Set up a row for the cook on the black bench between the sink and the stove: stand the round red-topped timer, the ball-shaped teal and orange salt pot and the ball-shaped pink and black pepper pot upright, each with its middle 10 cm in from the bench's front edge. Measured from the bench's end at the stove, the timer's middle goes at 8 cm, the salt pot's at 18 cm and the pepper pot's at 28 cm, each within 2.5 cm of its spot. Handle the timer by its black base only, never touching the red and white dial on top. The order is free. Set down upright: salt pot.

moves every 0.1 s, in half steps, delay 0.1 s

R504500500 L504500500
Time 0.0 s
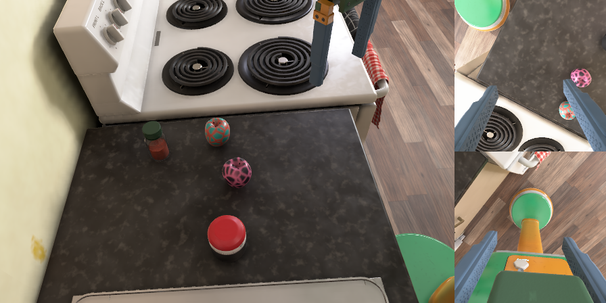C552 R601568398500600500577500563080e647522416 L531585356500600501422501437080e562536317

L497510488494516498500
L488528467486540493500
L481540455481556491500
L476546450476560492500
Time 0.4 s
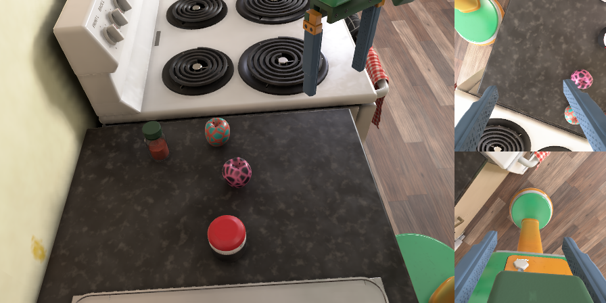C552 R601568398500600500577500563080e647522416 L529589352503600494412500453080e560538317

L470548450474560496500
L468548450472560500500
L466548449472560504500
L461548451471560508500
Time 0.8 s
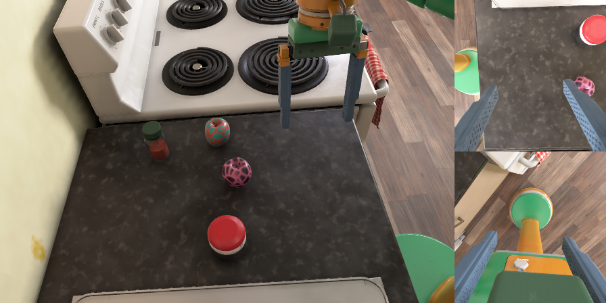C552 R601568398501600500577499563080e648522416 L521600341499597475400498496080e556543318

L459548453471560510500
L459546457471560512500e501518484
L459544459471558516500e507510482
L461542463470558520500
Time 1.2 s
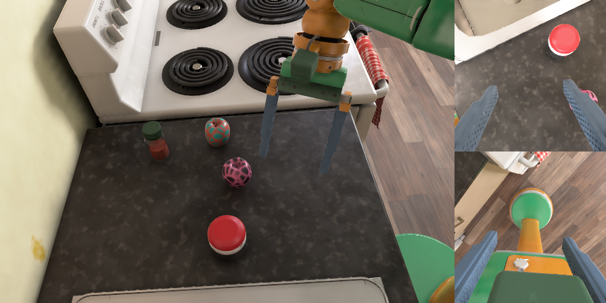C552 R601568398501600500577499563080e647522416 L512610331478589460408495539080e555548315

L464536467472558522500
L468532470474558522500
L472528474476554524500
L479524478478550524500
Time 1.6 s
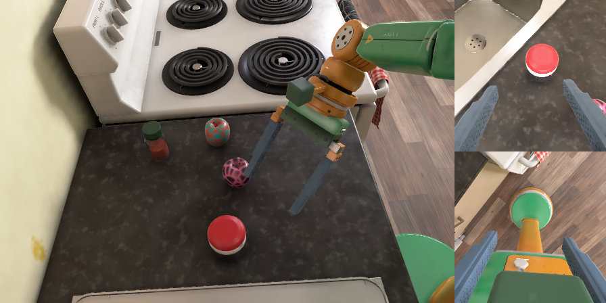C552 R601568398501600500577500563080e647522416 L504618324447574459434494574080e558548311

L485518483482544523500
L489514487484540521500
L491510489486538521500
L493508491488536521500
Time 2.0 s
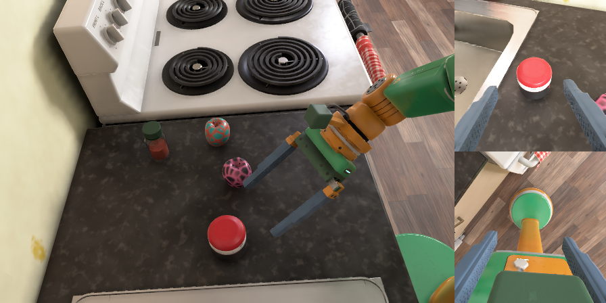C552 R601568398501600500577499563080e647522416 L500623321425559471462496592080e560547310

L495506492488534521500
L497506492488534523500
L498504496493526518500
L502502500497514508500
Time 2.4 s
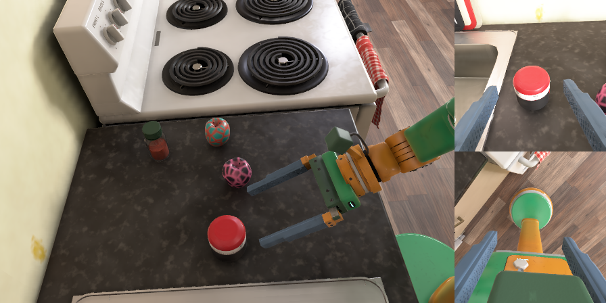C552 R601568398501600500577500563080e647522416 L499625318411544488486500599080e559550309

L502498502
hold
hold
hold
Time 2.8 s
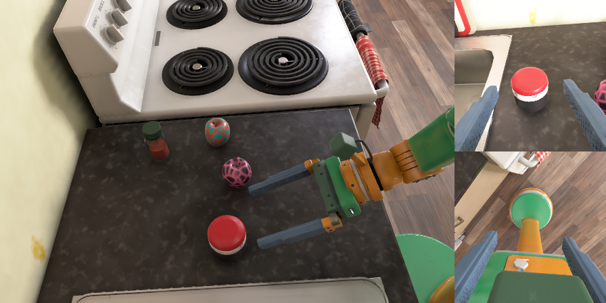C552 R601568398501600500577499563080e647522416 L499625319410542491489500599080e559551309

hold
L504498500
L506498500
hold
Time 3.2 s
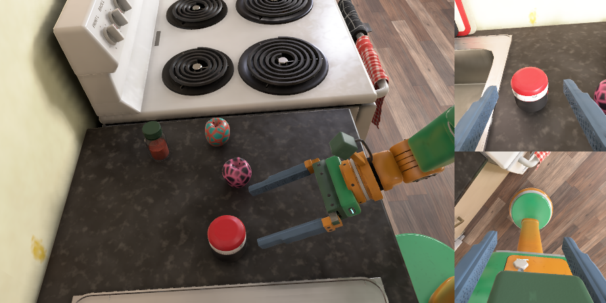C552 R601568398501600500577499563080e647522416 L499625319410543490489500599080e559551309

hold
L500502498
L492522497
L482546495
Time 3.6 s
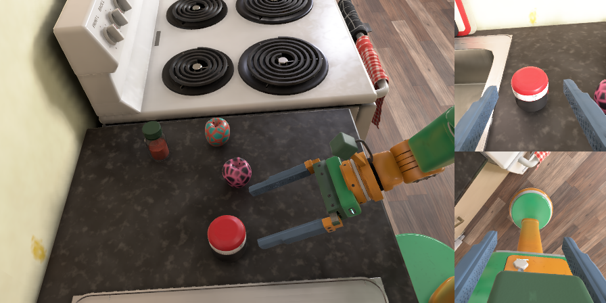C552 R601568398501600500577499563080e647522416 L499625319410542490489500599080e559551309

L472560494
L468560494
L470552496
L472540496
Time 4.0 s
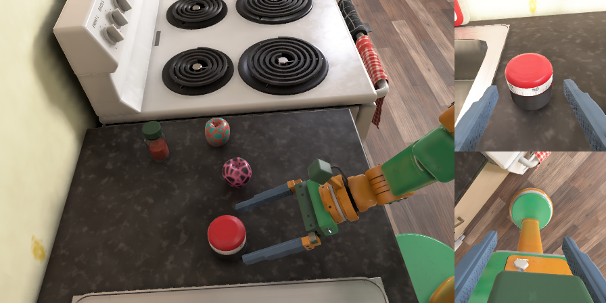C552 R601568398501600500577500563080e647522416 L492638317410542490489500599080e555563308

L474524496
L480512497
L490506497
L498502500
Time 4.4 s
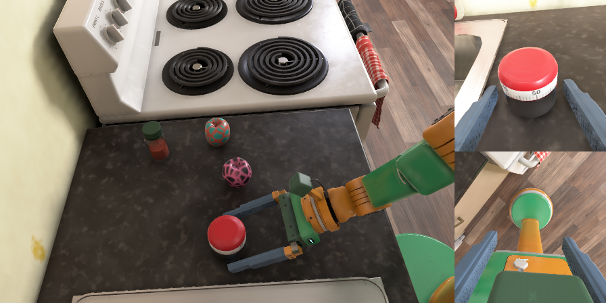C552 R601568398501600500577500563080e648522416 L486643317410542490489500599080e553569309

hold
L502498500500500500470
hold
hold
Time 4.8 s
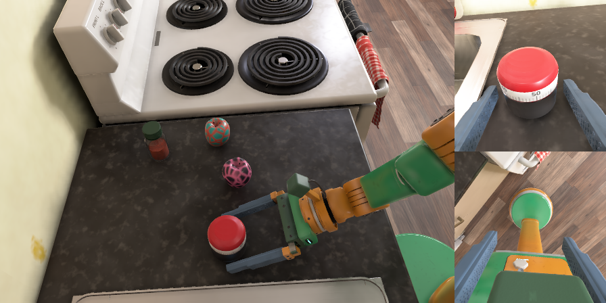C552 R601568398501600500577499563080e647522416 L486643317410543490489500599070e553570309

L504498500
L504494500
L504474500
L502456500
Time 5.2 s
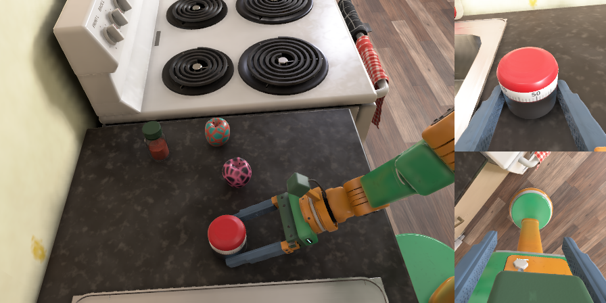C552 R601568398501600500577499563080e647522416 L486643317410543490489500599061e553570309

L504464500
L504484500
hold
hold
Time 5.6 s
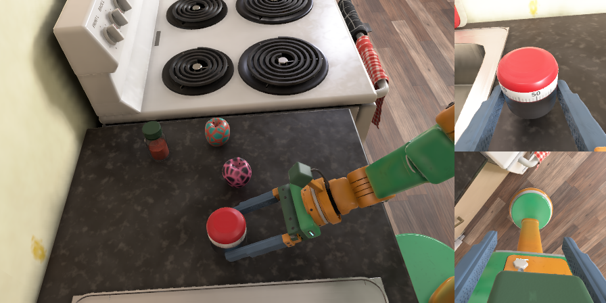C552 R601568398501600500577499563080e648522416 L486637317410543490489500599061e554564308

L527498518500512500500
L551494538500526500500
L565492551500532502500
L566494555500536502500
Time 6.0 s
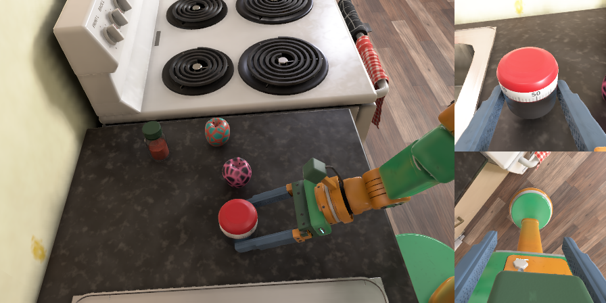C552 R601568398501600500577499563080e648522416 L493636322410543501501500600061e555562308

L566496557500536500500
L564498559500536500500
L560498560500536500500
L560498562500538500500
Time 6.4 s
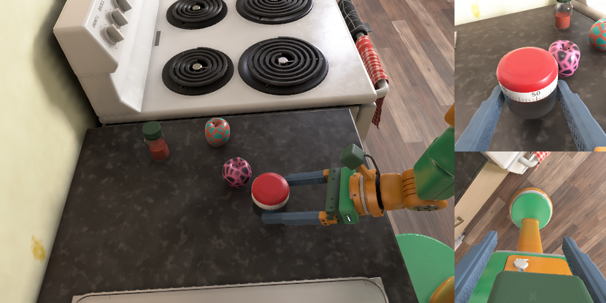C552 R601568398501600500577499563080e647522416 L507636335413542527530500595061e555560308

L558496564500538500500
L555496568500538500500
L551498572500536500500
L549500576502536500500
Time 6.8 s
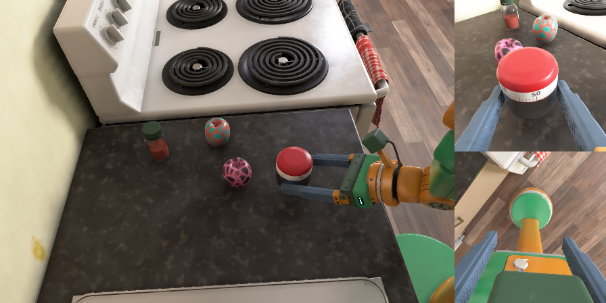C552 R601568398501600500577499563080e647522416 L517635348422543546551501586061e555561309

L542502581502538500500
L538504583500538500500
L534508581500536500500
L533514575500532500500
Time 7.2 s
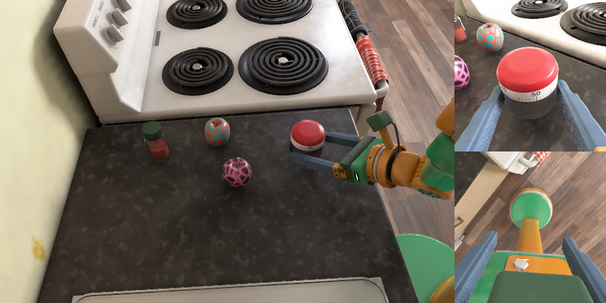C552 R601568398501600500577499563080e647522416 L525636365437543565572500570061e554563309

L526520560500526500500
L519526543500520500500
L512524525
L509520511500504500500
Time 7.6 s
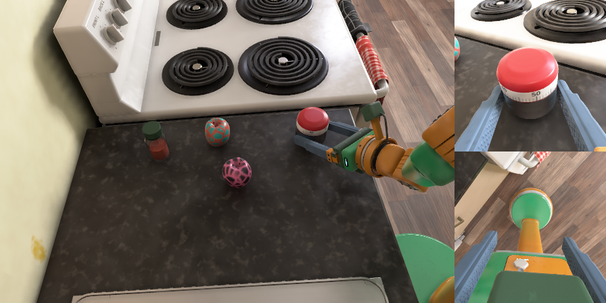C552 R601568398501600500577499563080e647522416 L529641376449542575583500556061e553569309

L506512502500502500500
hold
hold
hold
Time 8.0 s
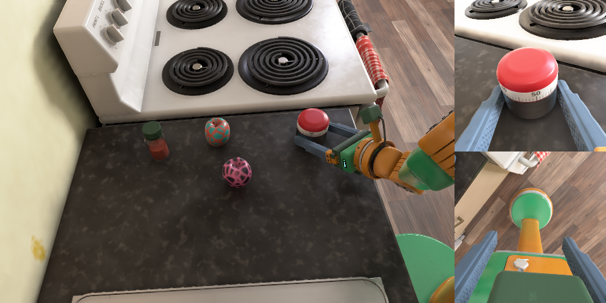C552 R601568398501600500577500563080e647522416 L530643377450542576583500555061e553572309

L504504500498500500519
hold
L502502500
hold
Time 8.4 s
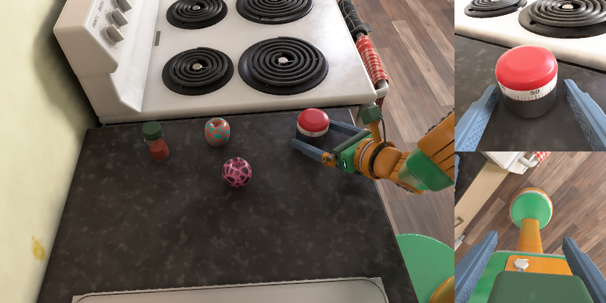C552 R601568398501600500577499563080e647522416 L530643377450542575583500556080e553573309

hold
hold
L511472481500502500500
L519446459
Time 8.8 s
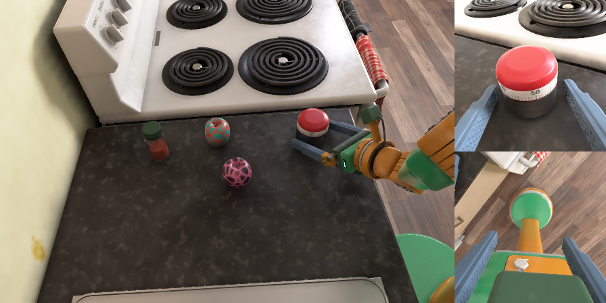C552 R601568398501600500577499563080e647522416 L530643377450542575583500555080e553573309

L516434441500504502500
L503432432
L473440432498494500500
L445454434492486497500
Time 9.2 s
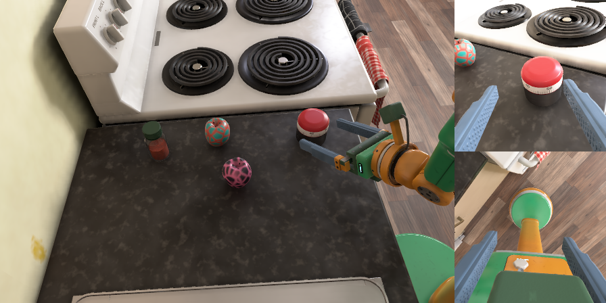C552 R601568398501600500577499563080e647522416 L531629363451543576584501554080e555555310

L420470440490478495500
L407484449488472493500
L403496457488470493500
L407502461493470491500
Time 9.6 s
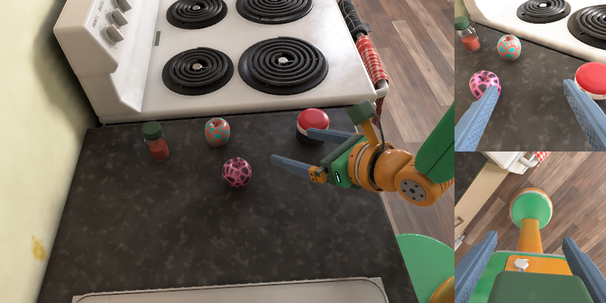C552 R601568398501600500577499563080e647522416 L514624352442551564575501567080e559544314

L420506466495474492500
L438508473496480494500
L463504483
hold
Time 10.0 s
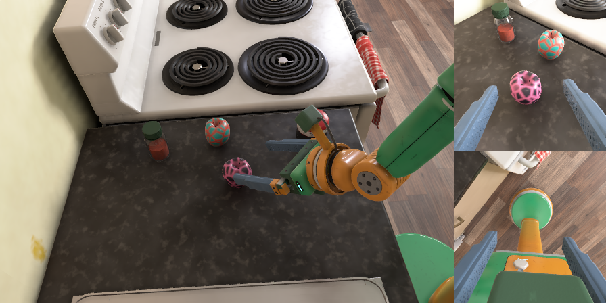C552 R601568398501600500577500563080e647522416 L498626346437557552564500577080e557544315

hold
hold
L489524509
L477548518
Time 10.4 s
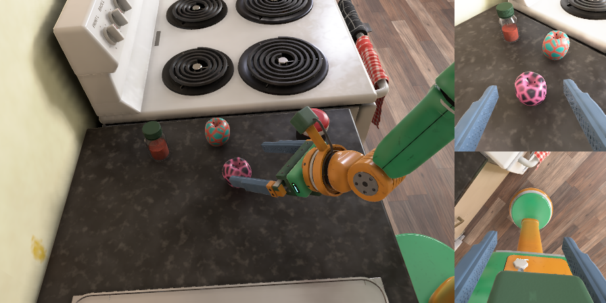C552 R601568398500600500577500563080e647522416 L496628346436557552563500578080e556547314

L474556522
L476552520
L483540517
L489528511
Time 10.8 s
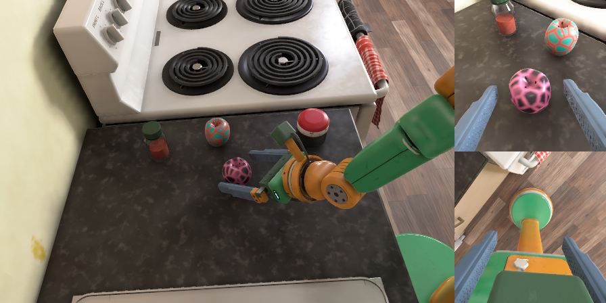C552 R601568398501600500577499563080e647522416 L491638350436557552563500578080e553557312

L496514506
hold
hold
L504500500500500500462
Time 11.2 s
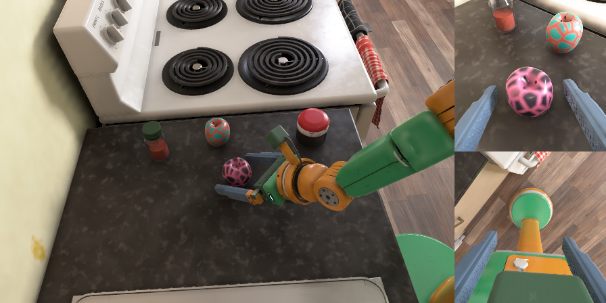C552 R601568398501600500577500563080e648522416 L490641351436557552563500578080e552562312

hold
hold
hold
hold
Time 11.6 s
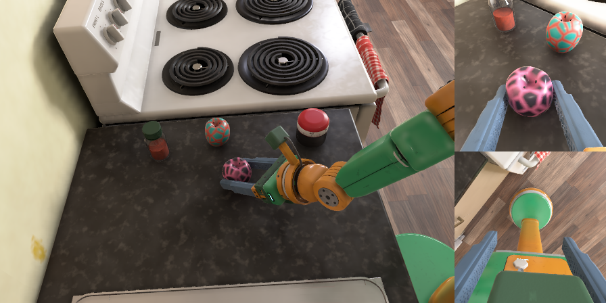C552 R601568398501600500577499563080e647522416 L490641351436557552563500578050e552562312

hold
L502494500
L502474500500500500490
L504456500
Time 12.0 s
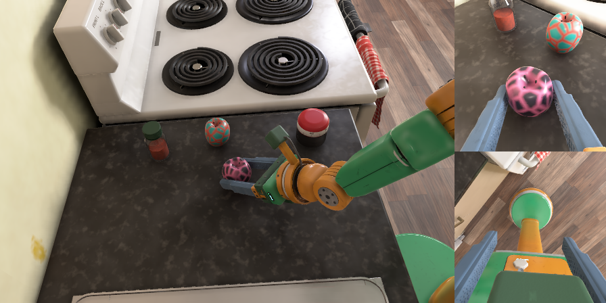C552 R601568398501600500577499563080e647522416 L489640351436557552563500578050e552562312

L504466500
L504484502
hold
hold
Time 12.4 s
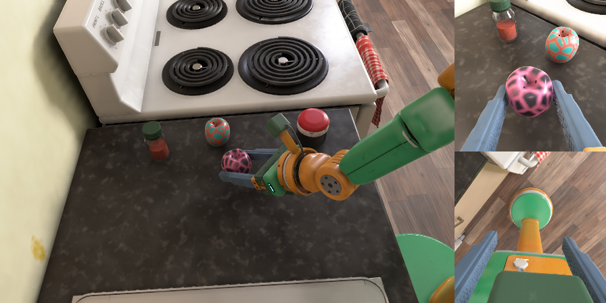C552 R601568398501600500577499563080e648522416 L490635351436557552563500578050e553556313

hold
hold
hold
hold
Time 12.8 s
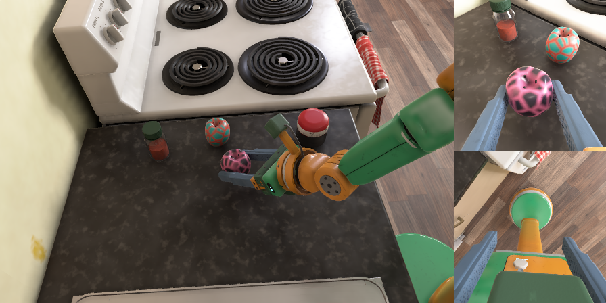C552 R601568398501600500577499563080e648522416 L490635351436557552563500578050e553556313

L533498480
L563496460
L584494448500502500500
L594494445
